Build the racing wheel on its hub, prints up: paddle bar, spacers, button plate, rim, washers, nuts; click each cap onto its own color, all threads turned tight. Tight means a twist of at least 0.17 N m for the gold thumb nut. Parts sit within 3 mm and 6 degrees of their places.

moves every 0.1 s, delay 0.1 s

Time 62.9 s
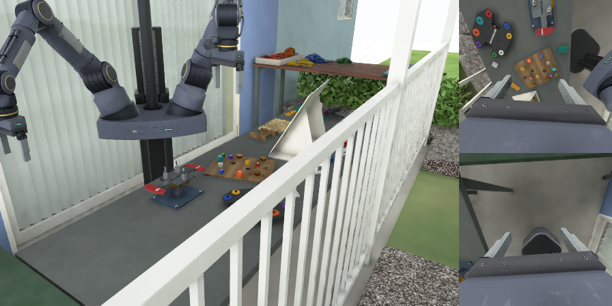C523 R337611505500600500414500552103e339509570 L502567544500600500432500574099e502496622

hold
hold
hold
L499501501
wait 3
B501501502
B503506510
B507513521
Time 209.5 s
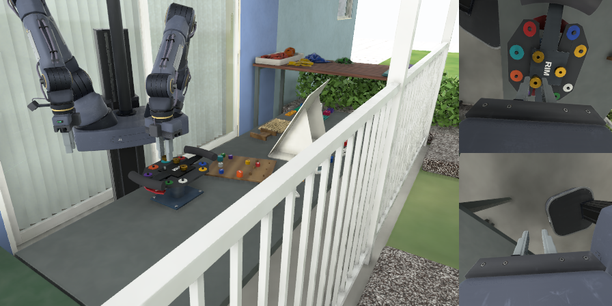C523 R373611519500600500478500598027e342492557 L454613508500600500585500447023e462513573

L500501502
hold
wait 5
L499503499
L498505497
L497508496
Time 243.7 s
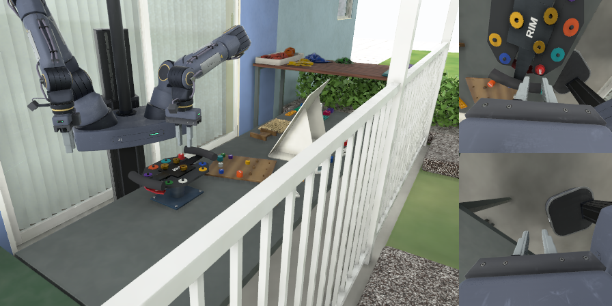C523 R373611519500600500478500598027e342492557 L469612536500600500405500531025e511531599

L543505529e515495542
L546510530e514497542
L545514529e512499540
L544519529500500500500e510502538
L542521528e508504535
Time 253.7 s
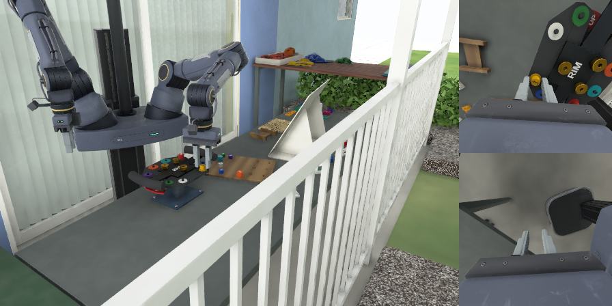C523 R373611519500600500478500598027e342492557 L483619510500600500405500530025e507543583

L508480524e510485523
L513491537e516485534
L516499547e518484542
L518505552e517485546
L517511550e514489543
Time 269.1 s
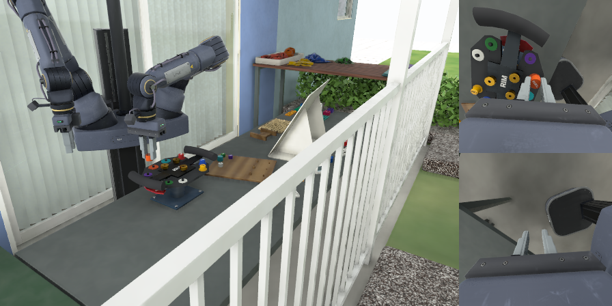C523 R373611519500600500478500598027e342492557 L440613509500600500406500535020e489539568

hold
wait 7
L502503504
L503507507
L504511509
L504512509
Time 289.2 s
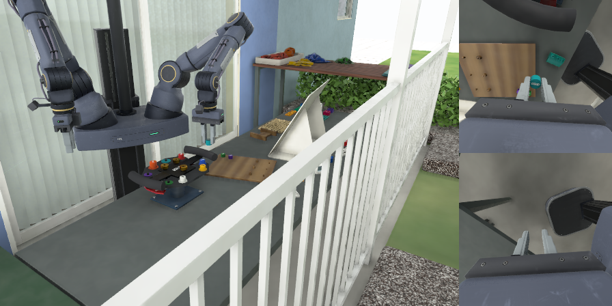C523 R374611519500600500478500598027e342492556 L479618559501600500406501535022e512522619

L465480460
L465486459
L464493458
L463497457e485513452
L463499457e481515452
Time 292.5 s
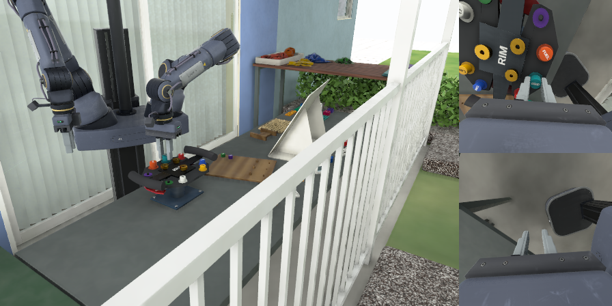C523 R373611519500600500478500598027e342492556 L450621525501600500406500535022e499534579

L500506501
L500508501
L500511501
L500514501500500501500
L500516501
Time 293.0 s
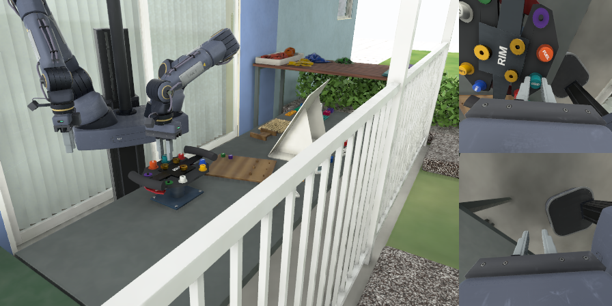C523 R373611520500600500478500598027e343492556 L450621525500600500406500535022e499534579

L500517502
L500518502
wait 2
L500503501
L500504501
L499503501
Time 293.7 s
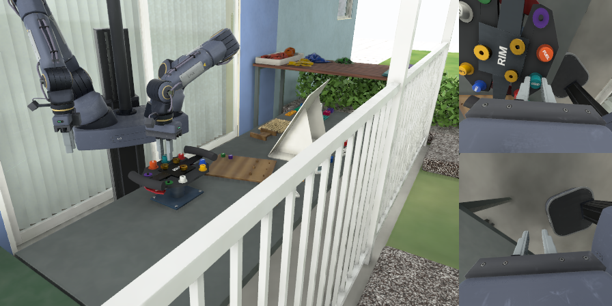C523 R373612519500600500478500598027e343492556 L450621525500600500406500535022e498534579

L499502501499500500510
L499501501499500500509
hold
hold
hold
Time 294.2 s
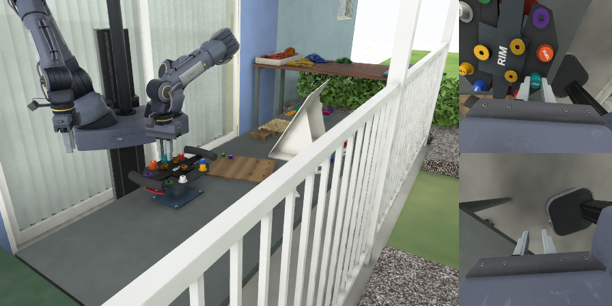C523 R373611519500600500478500598027e342492556 L450621525500600500406500535031e498534579

hold
L501500501
L500494501
L501487502
L504478505500499500500
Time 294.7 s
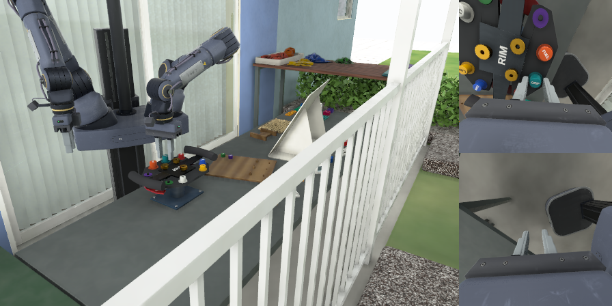C523 R373611519500600500478500598027e342492556 L450618525500600499406500535031e498532580

L509475511500497500500
L519481521500492500500e513484528
L529492532500488500496
L538501540501485500500
L540505543500485500500
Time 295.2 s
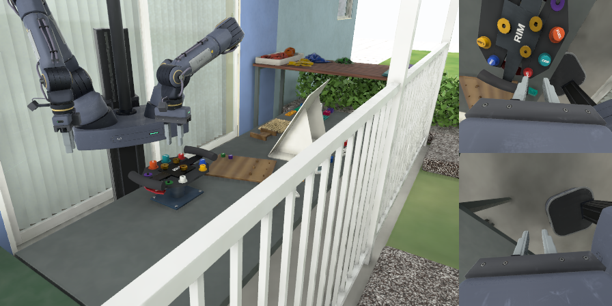C523 R373611519500600500478500598027e343491556 L461611537500600500402500521031e504524596

L541507544500484500500e513486551
L541509544500484500500
L540514543500484500500
L538519541500485500500
L537523540501485500500e504496536
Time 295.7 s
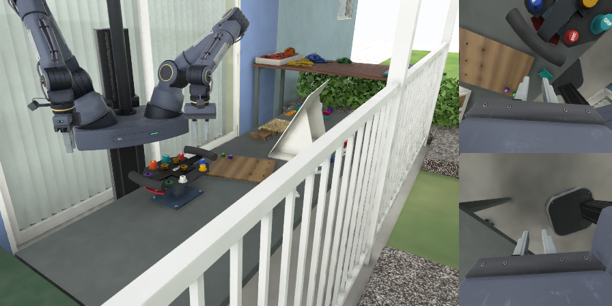C523 R373611519500600500478500598027e342492556 L484618561500600499400500490027e508517620

L538525540501484500500
L538525540500484500500
L536525539500485500500
L532525535500488500500
L525524528500491499500e505506517
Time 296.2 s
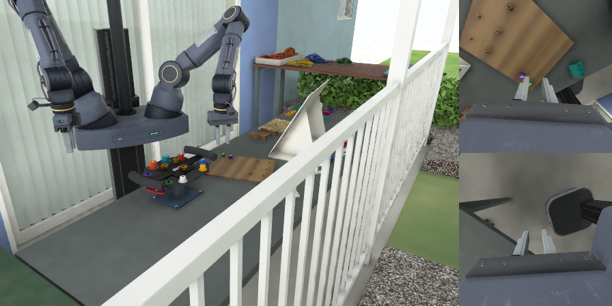C523 R374611519500600500478500598027e342492556 L500629579499600500406499467027e509517634

L516519518500494499500
L508513510
L503506503
L500503501
hold
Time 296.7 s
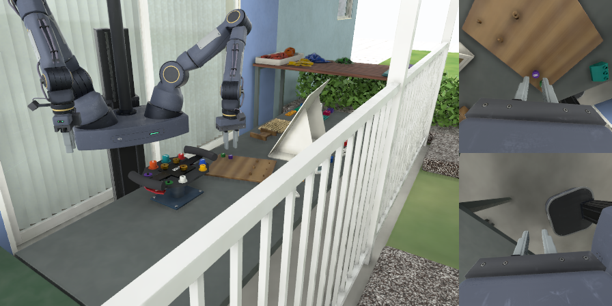C523 R374611519500600500478500598027e343492556 L505635584500600500407500462027e511520637

hold
hold
L499506501
L499513501
L499521500
L499524500500500501500
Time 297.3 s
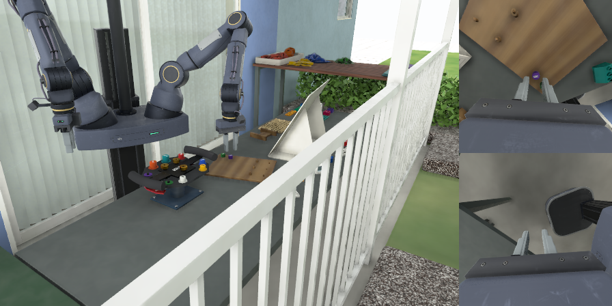C523 R374611519500600500478500598027e343492556 L505639584500600500407500462027e514523635

L499520500
L499512501
L499505501
hold
hold
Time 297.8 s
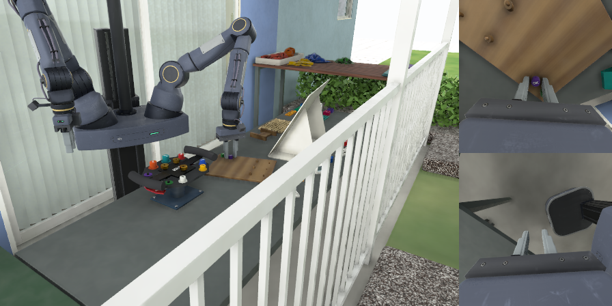C523 R374611519500600500478500598027e343492556 L505645584499600500407499462027e517527633

hold
L499501500500500499473
hold
L499500500500500500500
hold
hold
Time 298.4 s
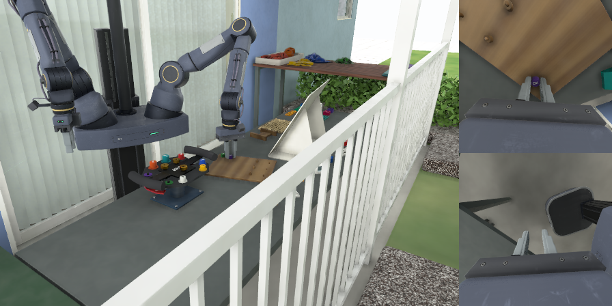C523 R374611519500600500478500598027e343492556 L505645584500600500407500462017e516527632

hold
L500498501
L499493501
L498483500
L497471498e485479511
L492466491500499500500e484477508
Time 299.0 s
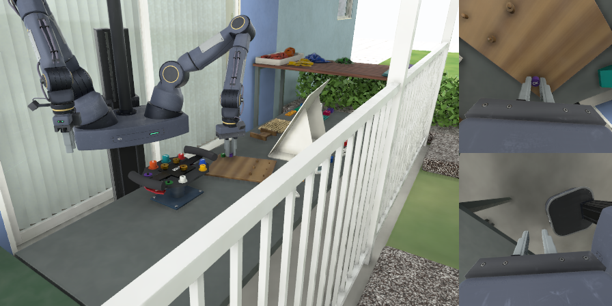C523 R374611519500600500478500598027e343492556 L504638583500600500407500462017e513522635

L485467481500498500500e486481498
L477471470500498500500e490487486
L472475463500497500500e494493477
L470477460500497500500e496497472
L469477458500496500500e496499469
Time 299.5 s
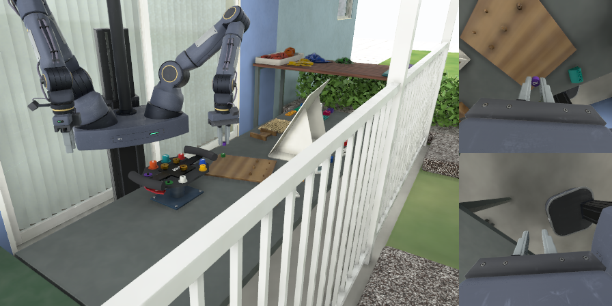C523 R374611519500600500478500598027e343491556 L495624570500600500409500459017e509516627

L469479459500496500500e495501468
L469480459500497500500e495502467
L468482457500497500500e494504463
L467487456499496500500e492507459
L467493456499496500500e490510457
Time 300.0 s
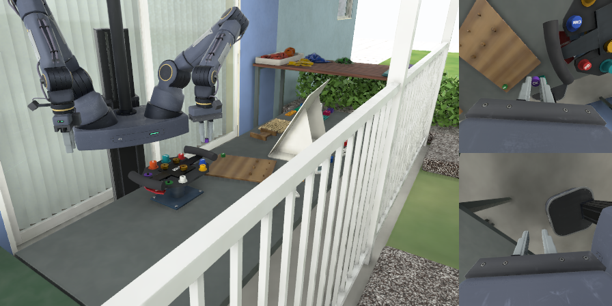C523 R374611519500600500478500598027e343492556 L478613546500600500412500452017e506518608

L466497455499496500500e488512454
L466499455500496500500e485514454
L467500455500496500500
L466500454500497500500
L467499456499497500500
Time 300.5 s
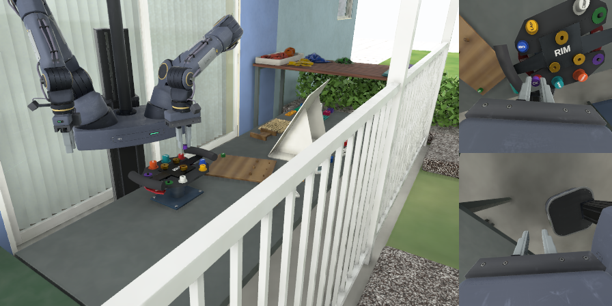C523 R373611519500600500478500598027e342492556 L463612524500600501415501447017e498526584

L467500456499496500500e472516461
L466500455499496500500e469519461
L469501458499496500500e469519465
L474504465499497500500
L482507476499498500500
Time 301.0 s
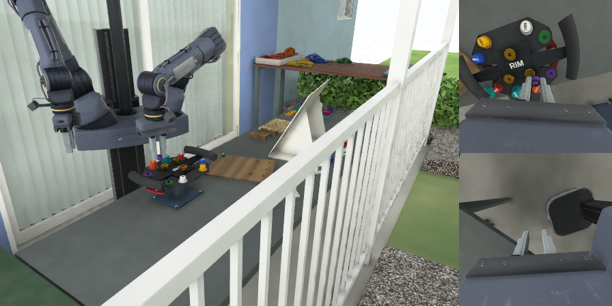C523 R373611519500600500478500598027e343491556 L445612500500600501419500441017e483535566

L490508487
L496506495
hold
hold
hold
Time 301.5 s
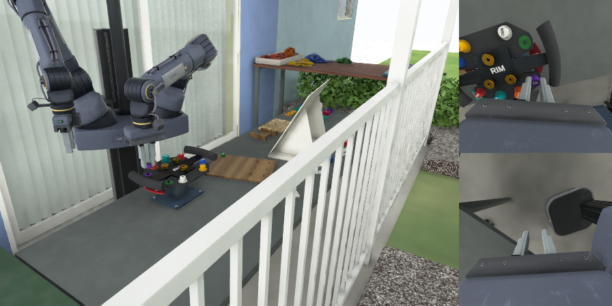C523 R373611519500600500478500598027e343491556 L442614496500600500420500440017e479537562

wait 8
L499503503
L497507506
L496510508
L496512509
L497512506
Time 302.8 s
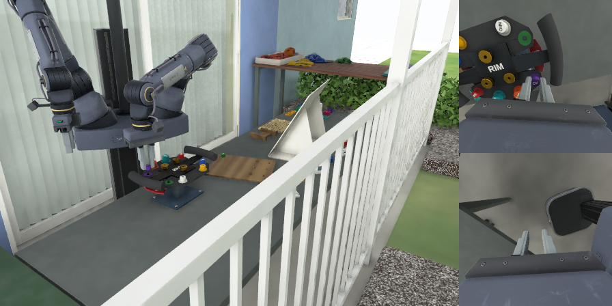C523 R373611519500600500478500598027e343491556 L441617498500600500420500441017e480538563

L499511504
L500508502
L500505501
L500503501
hold
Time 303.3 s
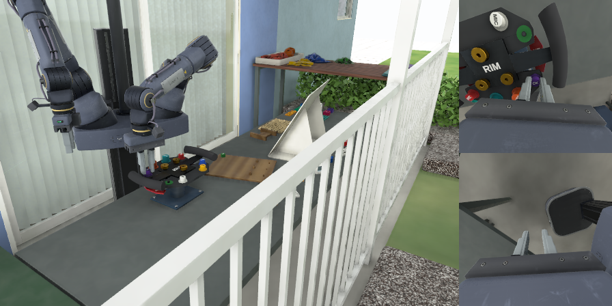C523 R373611519500600500478500598027e343491556 L441621499500600500420500440017e480539562

hold
L500500501
hold
L500503501
L500506501
L500508501
L500511501
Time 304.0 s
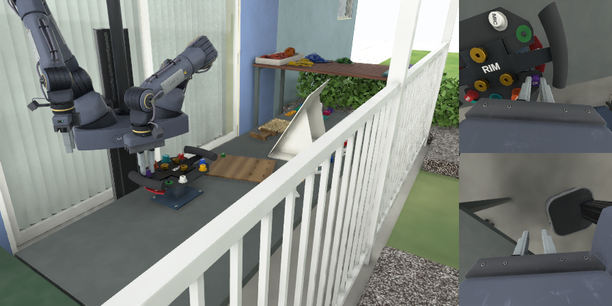C523 R373611519500600500478500598027e343491556 L440621499500600500420500440017e480539562

L500514501
L500517501
L500519501
L500519501
hold
hold
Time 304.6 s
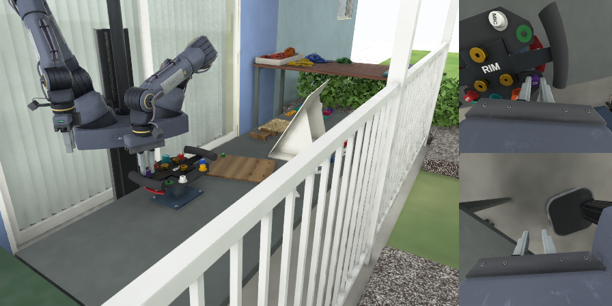C523 R373611520500600500478500598027e343491556 L441622499500600499420500440017e479539562

L500504500
L500506501
hold
L500504501499500500510
L500504501500500500508
hold
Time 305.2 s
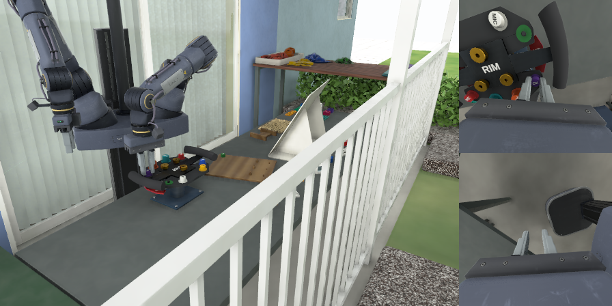C523 R373611519500600500478500598027e343492556 L441622499500600500420500441017e479539562

hold
L500500501
L500493501
L500486502
L503478506
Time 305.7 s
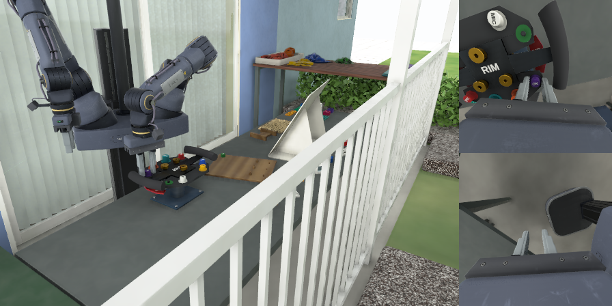C523 R373611519500600500478500598027e342491556 L440621499500600500420500441025e479538562

L508474513
L517480526e521480523
L524491538e530480531
L530499547e533480537
L532502550e531479541
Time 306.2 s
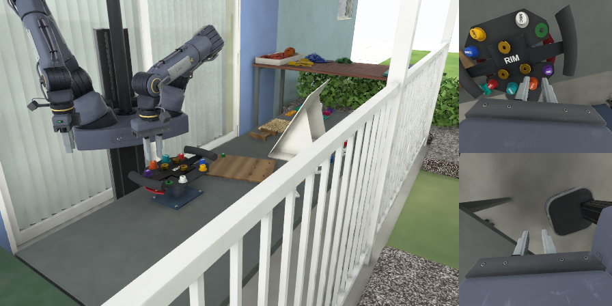C523 R373611519500600500478500598027e343491556 L450612513500600500420500441025e490528575

L533503551e528481543
L533503552e525481546
L533504551e521482547
L533504551e517482549
L533505552e513483550
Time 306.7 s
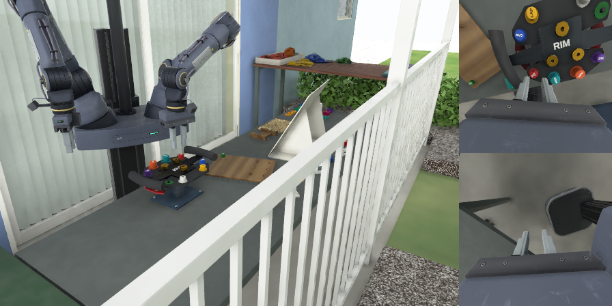C523 R373611519500600500478500598027e343491556 L465613536500600500420500440025e502518599

L531506550e509484549
L531511550e506487546
L531517548e504490542
L531522548e503493538
L530525547e503496534
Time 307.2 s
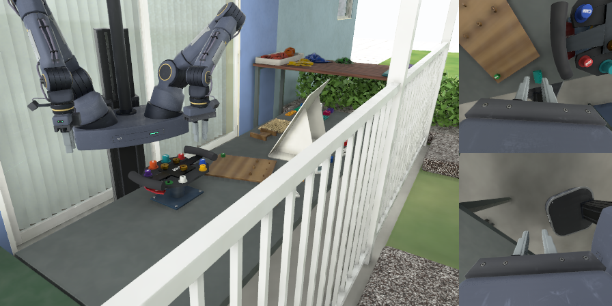C523 R373611519500600500478500598027e343492556 L481618562500600500420500441025e505513621

L529526546
L529527546
L525526540
L520524533
L512519520
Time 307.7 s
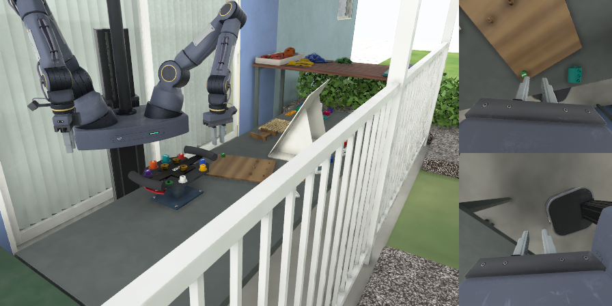C523 R374611519500600500478500598027e343492556 L494631584500600500420500441025e506513633

L507514511
L502507504
hold
hold
hold
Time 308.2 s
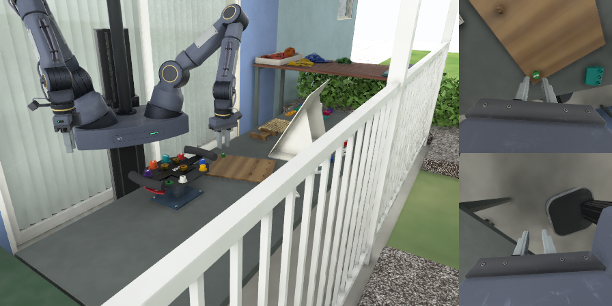C523 R374611519500600500478500598027e343492556 L497635588500600500420500440025e508515633

hold
L499506500
L499513500
L498520500499500500500e512515494
L498523500
L499519501
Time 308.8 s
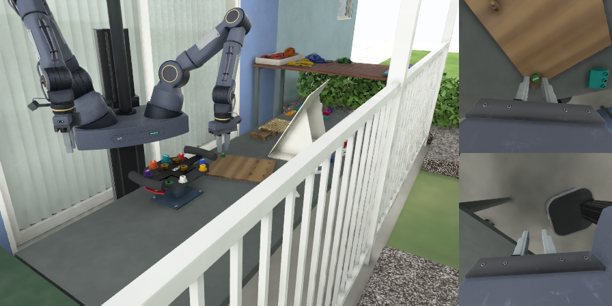C523 R374611519500600500478500598027e343491556 L497642588500600500420500440025e512521631

L500512500
hold
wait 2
L499501501500500500475
hold
L499501501
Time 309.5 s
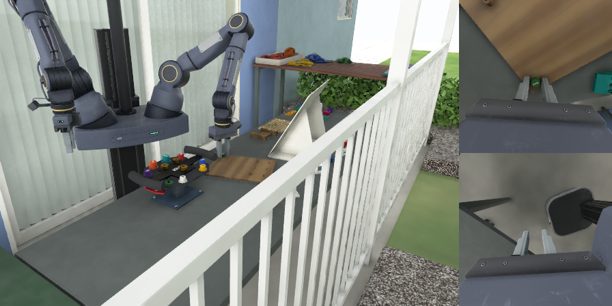C523 R374611519500600500478500598027e343491556 L497645588500600499420500440025e514523629

hold
hold
hold
L499497501
L499491501
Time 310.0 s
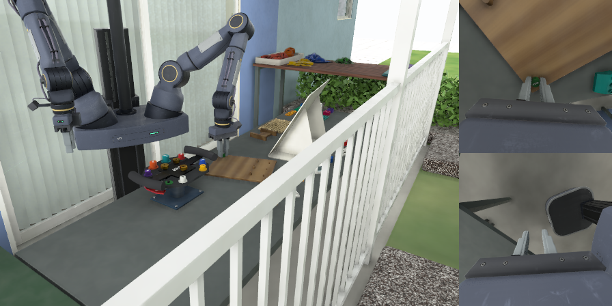C523 R374611519500600500478500598027e343491556 L497645588500600499420500440017e514523629

L499481499
L498471496
L495465487500501500500
L490466475500503500500
L485470462500504500500
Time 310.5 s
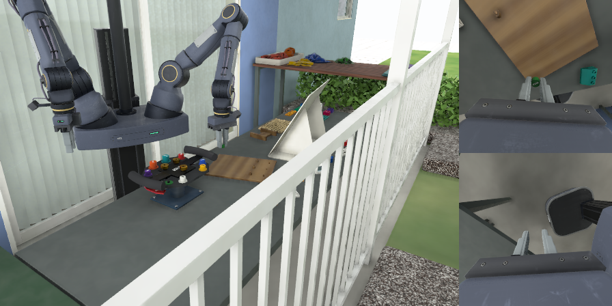C523 R374611519500600500478500598027e343491556 L495630583500600499419500442017e506513632

L483474454500504500500e499500481
L481476451500504500500e503505475
L481477450500505500500
L481478450500505500500
L481479449500505500500
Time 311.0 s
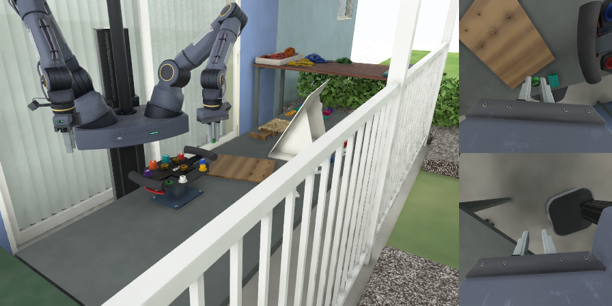C523 R374611519500600500478500598027e343491556 L487617558500600500414500448017e506515619

L480484449500505500500
L480490448499505500500
L480495447499505500500e496520456
L481498447499505500500
L480500446500505500500
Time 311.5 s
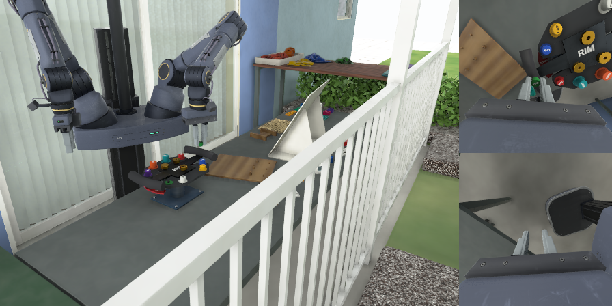C523 R374611519500600500478500598027e343491556 L477612530500600500410500456017e505523597

L480500446500505500500
L480500447499505500500
L480500445499505500500
L480500446499505499500e472526457
L480500446499505499500
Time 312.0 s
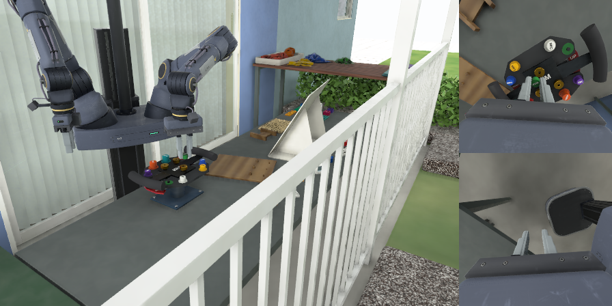C523 R373611519500600500478500598027e343491556 L467612502500600501406500465017e493535573

L481501449499505500500
L484504456499504500500
L489507469499503500500
L494508482
L499505494499501500500
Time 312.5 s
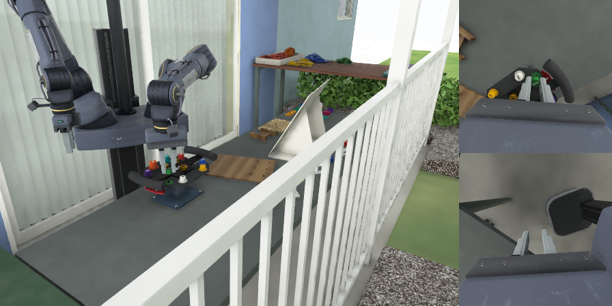C523 R373611519500600500478500598027e343491556 L460614482500600500404500471017e478546558

L501503499
L501501501
hold
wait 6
L501500502
hold
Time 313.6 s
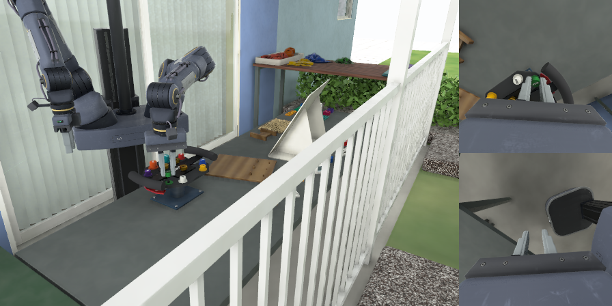C523 R373611519500600500478500598027e343491556 L460614482500600500404500471017e477547558

hold
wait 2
L499504504
L498507507
L498510510
L498511510
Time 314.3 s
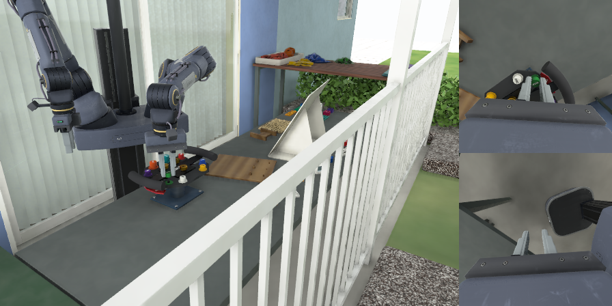C523 R373611519500600500478500598027e343491556 L460616483500600500404500471017e479546559

L499512508
L500511505
L500508502
L500505501
hold
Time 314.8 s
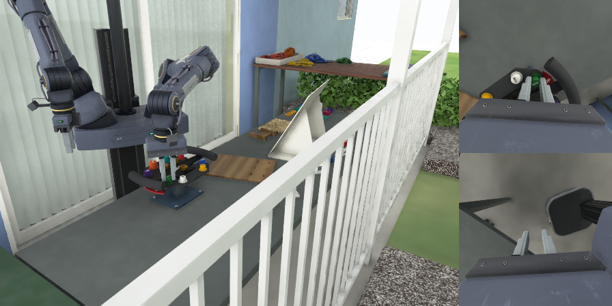C523 R373611519500600500478500598027e343491556 L459621486499600500404499471017e481547560

hold
L501499500
L501495499
L502489496
L502485494
